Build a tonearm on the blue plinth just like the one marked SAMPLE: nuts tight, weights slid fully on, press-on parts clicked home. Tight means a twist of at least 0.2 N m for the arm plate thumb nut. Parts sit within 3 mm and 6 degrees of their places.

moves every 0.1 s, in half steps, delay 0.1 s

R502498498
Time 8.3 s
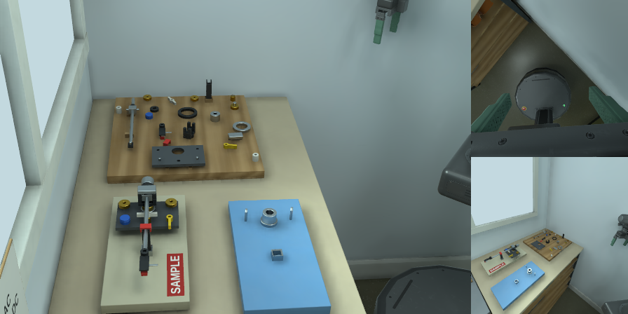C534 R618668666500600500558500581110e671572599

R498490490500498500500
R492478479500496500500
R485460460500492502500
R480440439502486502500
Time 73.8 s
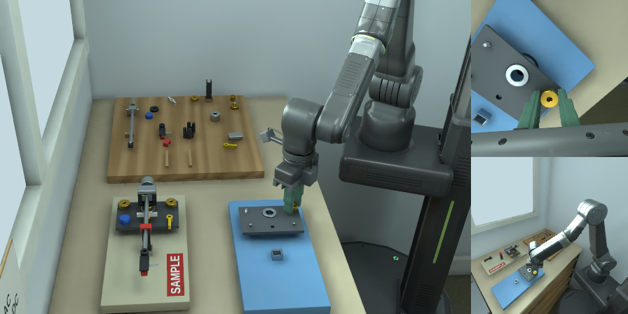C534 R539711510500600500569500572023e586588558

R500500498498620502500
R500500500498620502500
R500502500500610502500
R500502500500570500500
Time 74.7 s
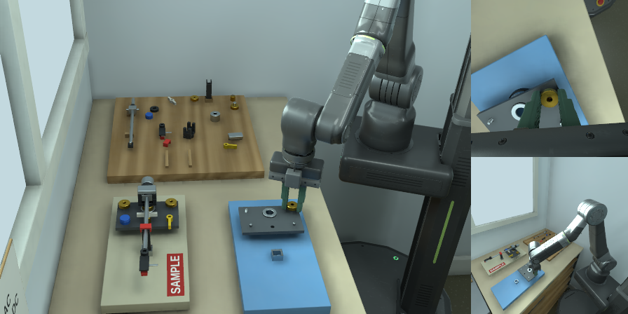C534 R539711510500600501596500473023e585588558

hold
R500500500500500500500
hold
hold
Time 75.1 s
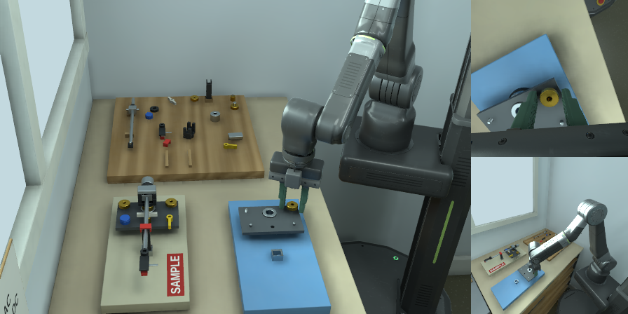C534 R539711510500600501596500473034e586588558

R502500502498474500500
R502500502498426500500
R502498502500394500500
R500498502500384500500
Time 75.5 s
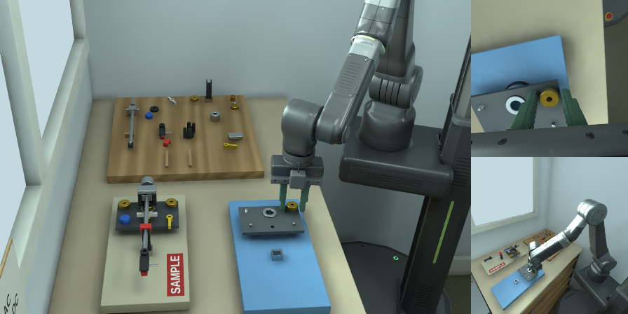C534 R539711510500600500600500508034e586588558

R500498500500382500500
R500500500500380500500
R502500502500380500500
R502498502500382498500
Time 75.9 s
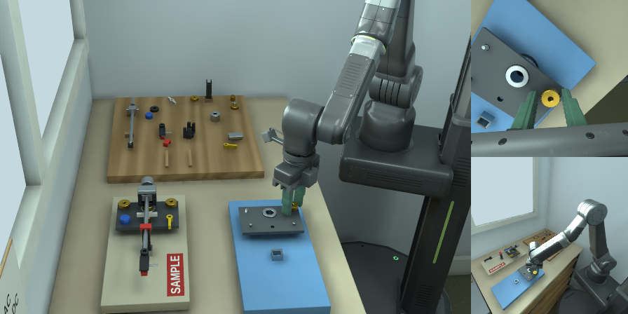C534 R539711510500600500556500583034e586588558

R500498502500382498500
R500500502500382500500
R500500502500382500500
R502498502500382500500
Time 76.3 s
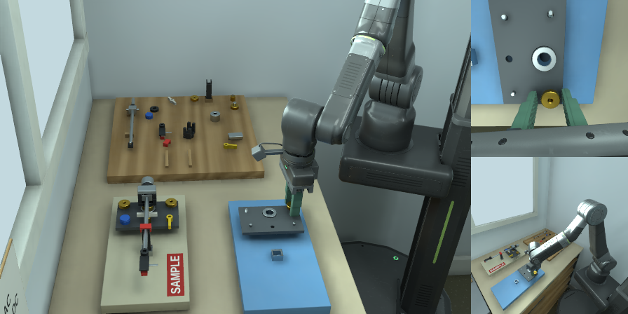C534 R539711510500600500471500596034e586588558

R502498502500382500500
R502498502500382500500
R500500500500382498500
R500500502500382498500
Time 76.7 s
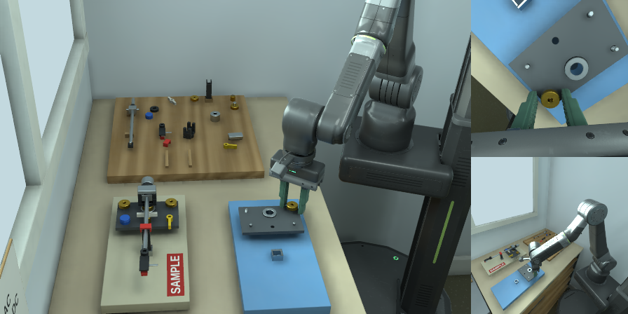C534 R539711510500600500407500538034e586588558

R500498502500382500500
R502498502500382500500
R502498500500382500500
R500500502500382500500
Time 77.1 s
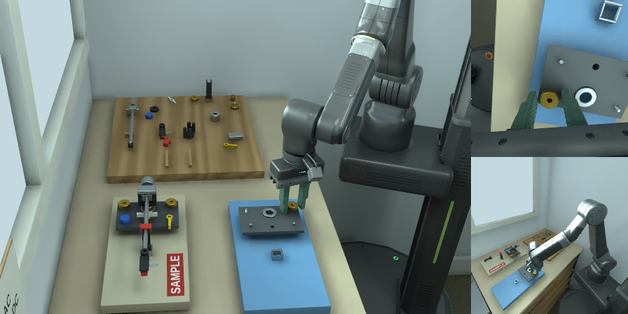C534 R539711510500600500412500452034e586588558

R500500502500382500500
R500500502500382500500
R502498502498382500500
R502498502500382498500
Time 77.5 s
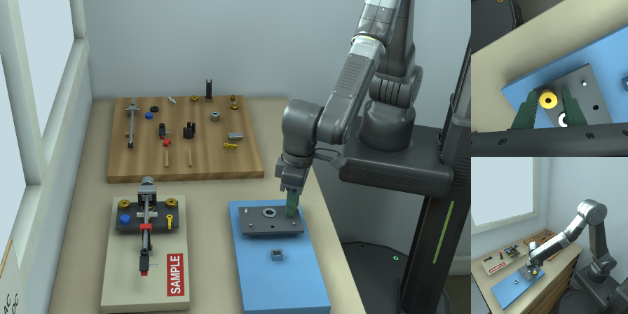C534 R539711510500600500482500402034e586588558

R500498502500382500500
R500500500500380500500
R502498502500408500466
R500498502500456500500
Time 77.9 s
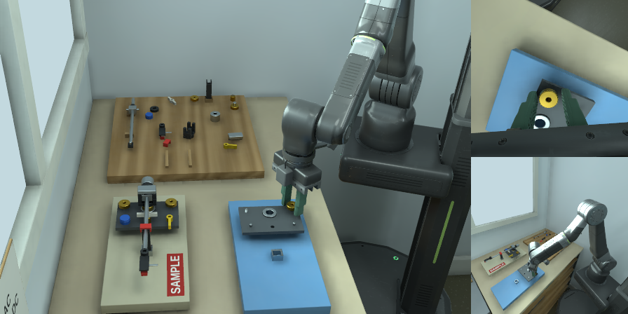C534 R539711510500600500564500423034e586588558

hold
hold
R502500500
hold
R502500500498526500500
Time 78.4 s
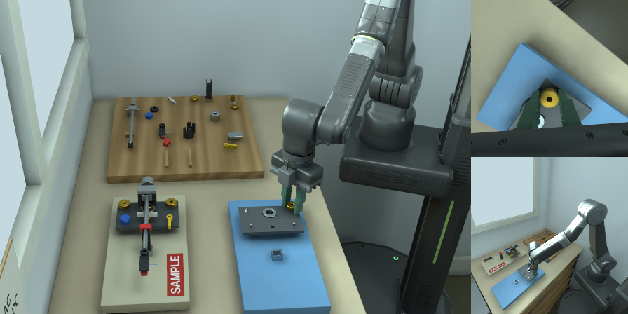C534 R539711510500600500572501430025e586588558

R502500500498574500500
R502500500500608500500
R502500500500618500500
R502500500498620500500
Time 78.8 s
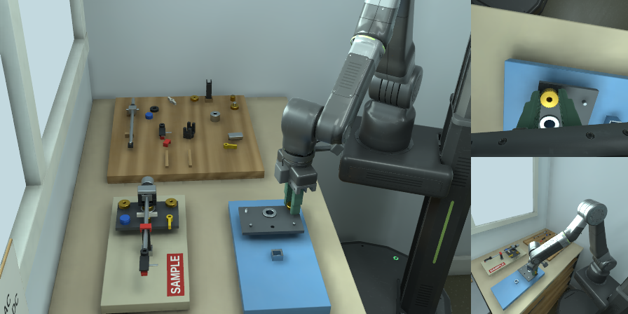C534 R539711510500600500522500403025e586588558

R502500498500620500500
R502500498500620502500
R502500498500620502500
R502500498498620500500
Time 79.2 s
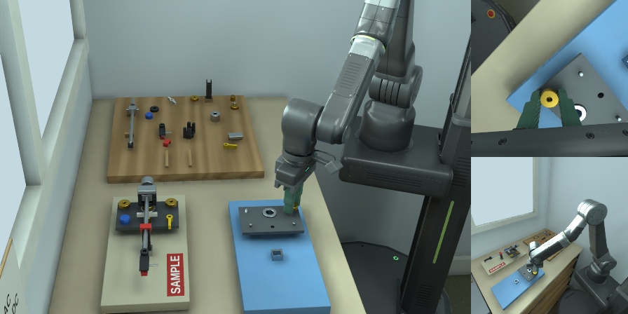C534 R539711511500600501438500421025e586588558

R502500498498622500500
R500500498498622502500
R500500498500620502500
R500500498500620502500
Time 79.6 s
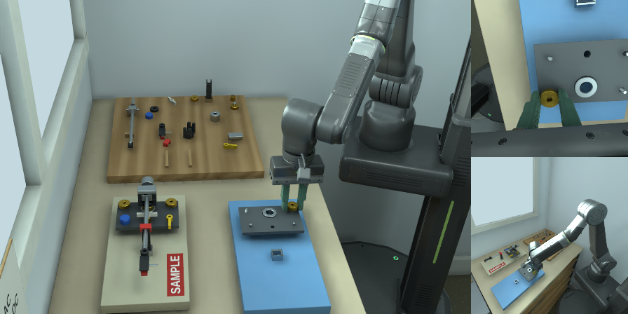C534 R539711511500600501400500499025e586588558

R500500498498620502500
R500500498498620502500
R500500498498620502500
R500500498498620502500
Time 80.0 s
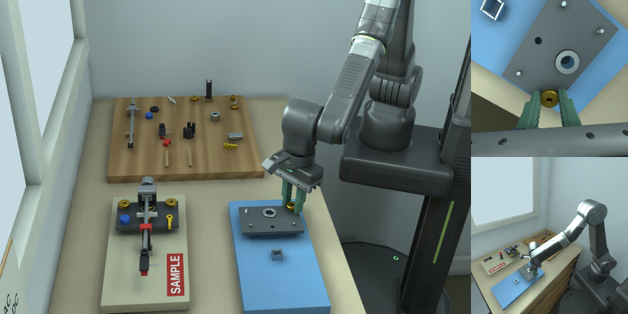C534 R539711511500600501445499584024e586588558

R500500498498620502500
R500500498498620500500
R500500498498620500500
R500500498500620502500
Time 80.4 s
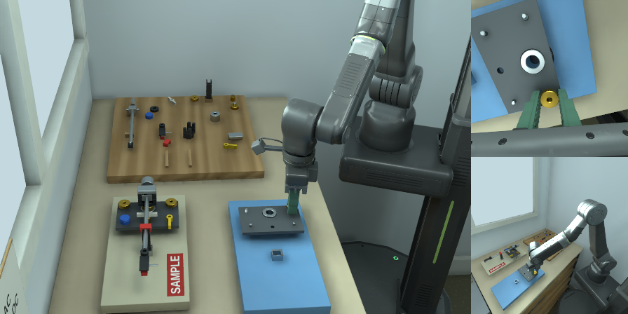C534 R539711510500600500520500598024e585588558

R500500500500620502500
R500500500498620502500
R500500500498622502500
R500500500500622502500
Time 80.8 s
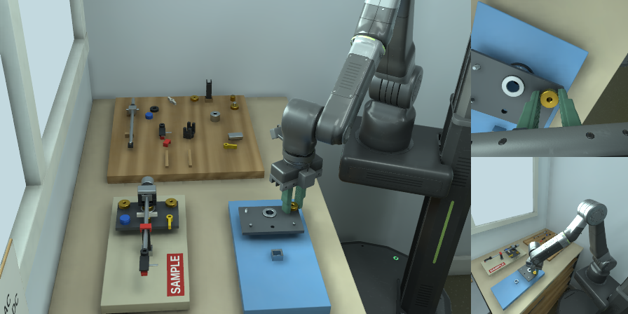C534 R539711510500600500589500546024e586588558

R500500500500620500500
R500500500498592502500
R500498500498546502500
hold
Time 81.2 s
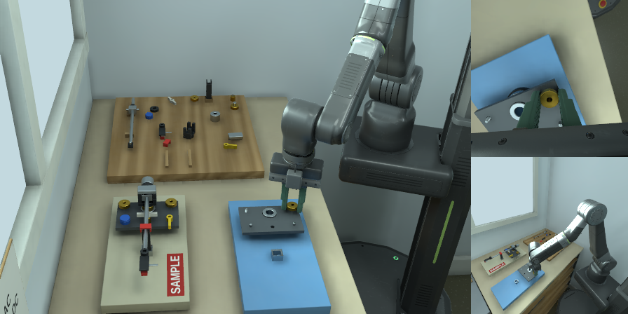C534 R539711510500600500597500474024e585588558

hold
R500498500500500500510
hold
hold
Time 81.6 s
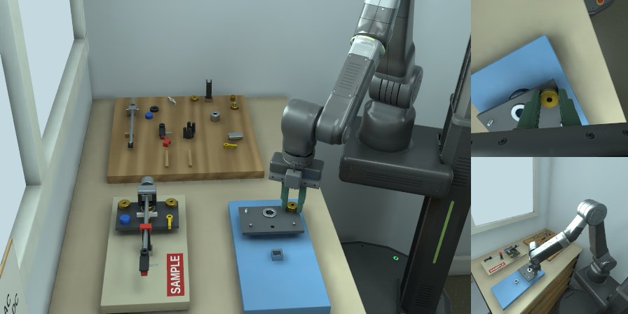C534 R539711510500600500596500472024e585588558

hold
hold
R502500502
R502500502500492500500
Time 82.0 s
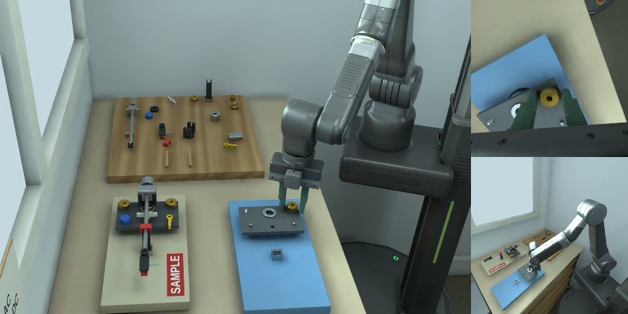C534 R539711510500600500596500472034e585588558

R502500502500450500500
R502498502500406500500
R500498502500386500500
R500498502500382500500
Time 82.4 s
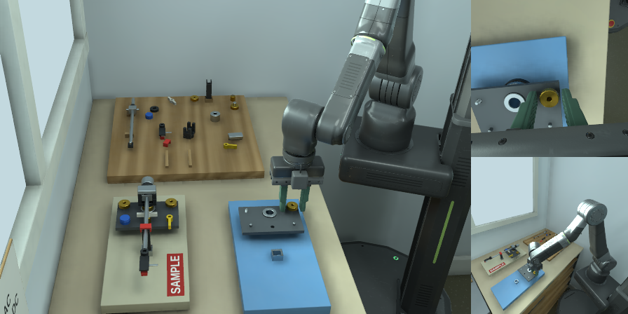C534 R539711510500600500598500518034e586588558

R500500502500382498500
R502500500500382498500
R500498500500382500500
R502498502498380500500
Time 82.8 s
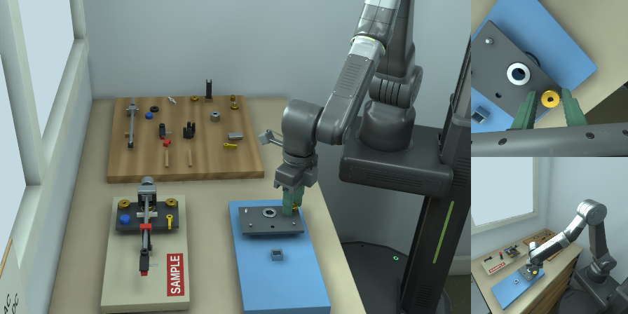C534 R539711510500600500537500593034e586588558

R502498502500380498500
R500500502500382500500
R500500502500382500500
R502498502500382500500
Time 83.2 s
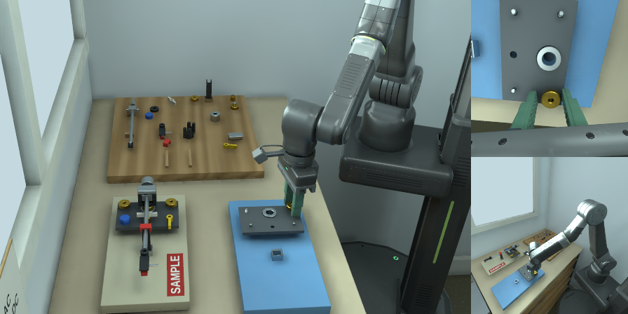C534 R539711510500600500461500592034e586588558

R502498502500382500500
R500500502500382500500
R500500502500382500500
R500498502500382500500
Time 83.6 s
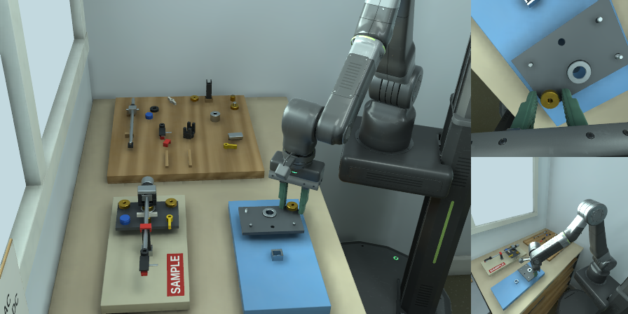C534 R539711510500600500401500517034e586588558

R502498502500382500500
R502498500500380500500
R502498500500380500500
R500500502500382500500
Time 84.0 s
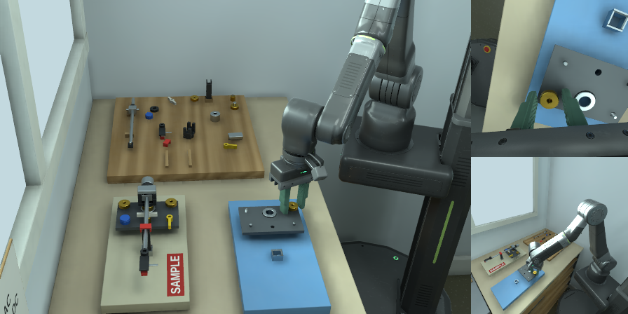C534 R539711510500600500419500442034e586588558

R500500502500382500500
R500498502500382500500
R502498502500382500500
R502498502500382500500
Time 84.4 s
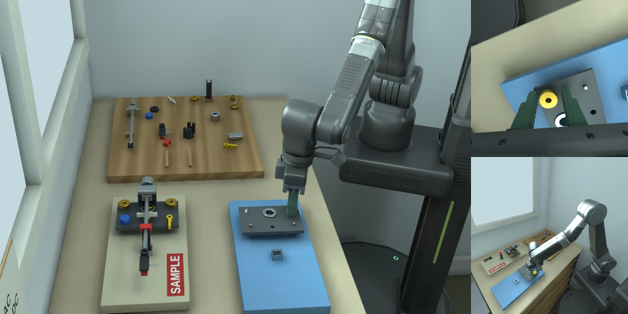C534 R539711510500600500494500400034e586588558

R500500502500382500500
R500500500500390500466
R500498500500430500500
R502498502
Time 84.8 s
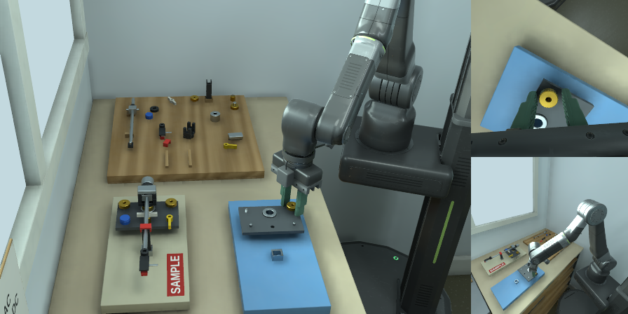C534 R539711510500600500569500427034e586588558

hold
hold
hold
R500498500500508500500
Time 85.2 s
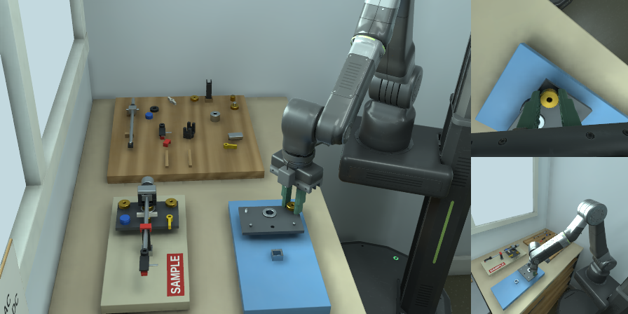C534 R539711510500600500572500430024e586588558

R500500500500548500500
R500500500498594500500
R500500500500616500500
R502500500500620502500
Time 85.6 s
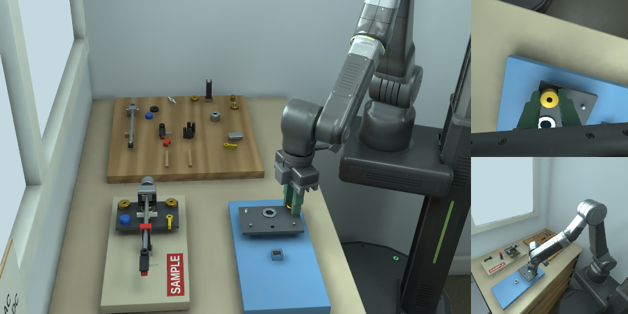C534 R539711510500600500533500406024e585588558

R502498498500620502500
R502500498500620500500
R502500498498620500500
R500500498498620502500
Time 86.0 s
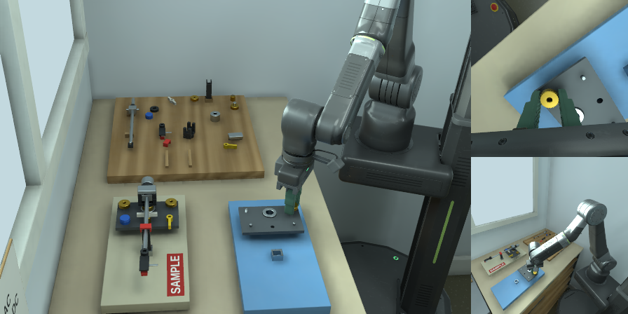C534 R539711511500600501447500415024e585588558

R500500498500618502500
R500500498500618500500
R500500498498620500500
R500500498498620502500
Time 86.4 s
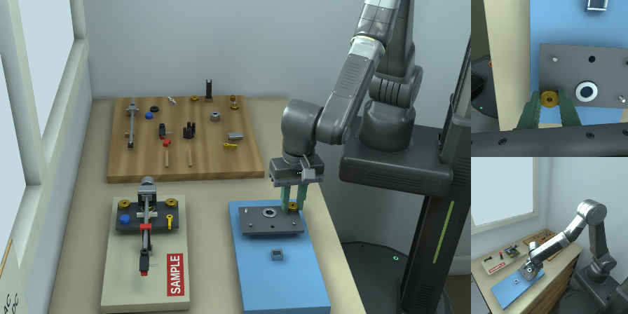C534 R539711511500600501401500488024e585588557

R500500498500620502500
R500500498500620502500
R500500498498620502500
R500500498498618502500
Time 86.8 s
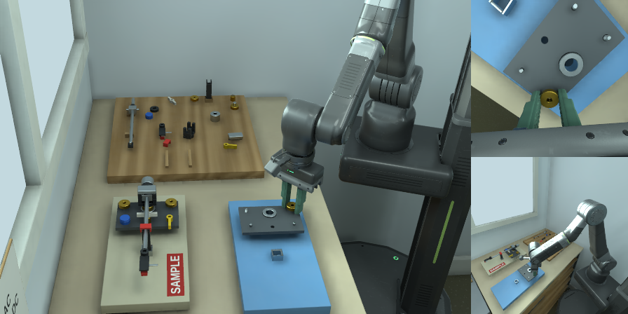C534 R539711511500600501428500570024e585588557

R500500498498618502500
R500500498500620500500
R500500498500620500500
R500500498498620502500
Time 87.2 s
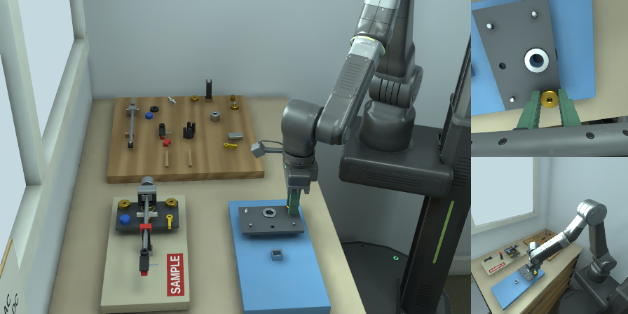C534 R539711511500600501509499600024e585588557

R500500498498620502500
R500500498498620502500
R500500500500620502500
R500500500500618502500
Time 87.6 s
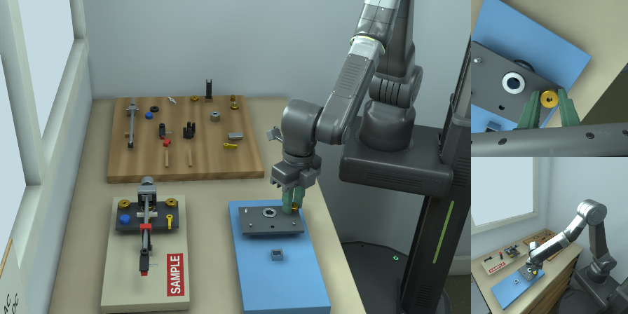C534 R539712510500600500583500555024e585588557

R500500500500618502500
R500500500500610502500
R500500500500570502500
hold
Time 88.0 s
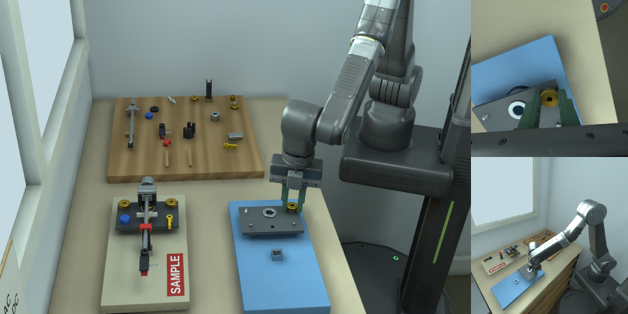C534 R539712510500600501597500477023e585588557

hold
hold
R502500500498500500511
hold
hold
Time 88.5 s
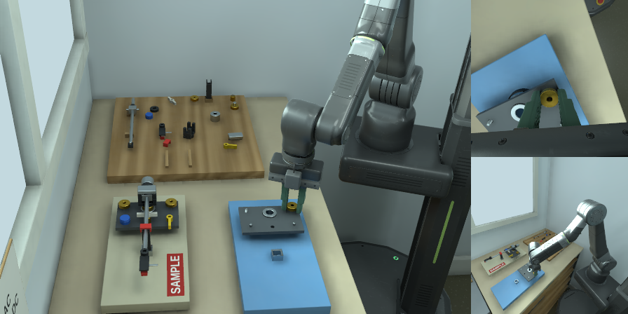C534 R539712510500600500596500472023e585588557

hold
hold
hold
hold
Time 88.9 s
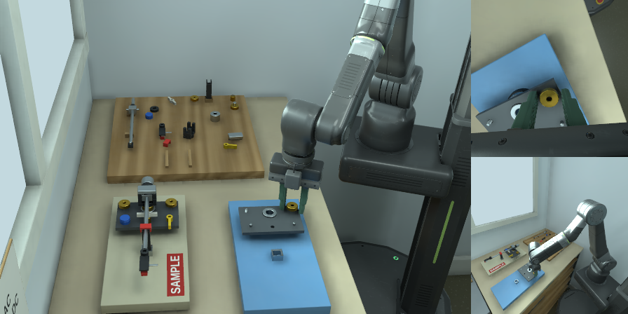C534 R539712510500600500596500472034e585588557

hold
R500498502500472500500
R500498502500426500500
R500498502500394500500
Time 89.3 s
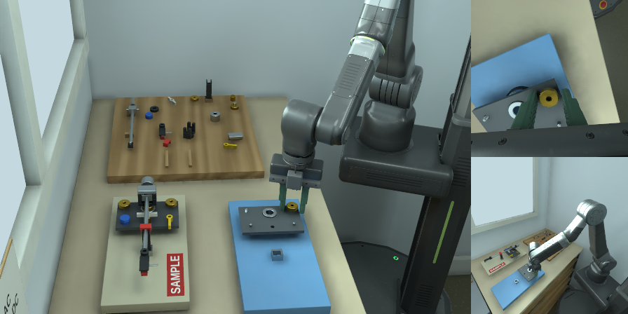C534 R539712510500600500599500487034e585588557

R502498502500382500500
R502498502500380500500
R500500502500382500500
R500500502500382500500
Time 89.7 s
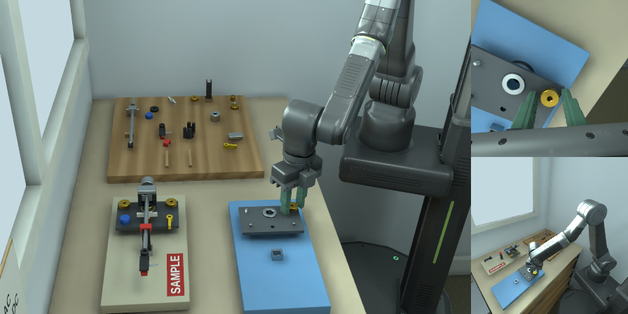C534 R539711510500600500573500568034e586588557

R500500502500382500500
R502498502500382498500
R502498502500382498500
R500498502500382500500
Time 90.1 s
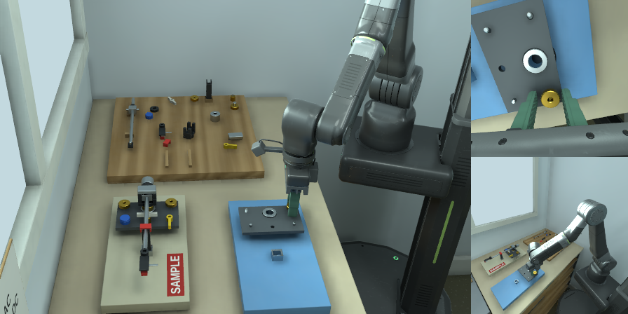C534 R539712510500600500493500600034e585588557

R500498502500382500500
R502500502500382500500
R502500500500382498500
R500498500500380498500
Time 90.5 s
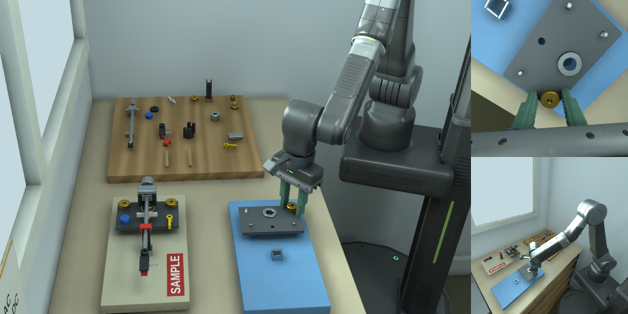C534 R539712510500600500418500558034e586588558

R500498502500380500500
R502500502500382500500
R502500502500382500500
R500498502500382500500
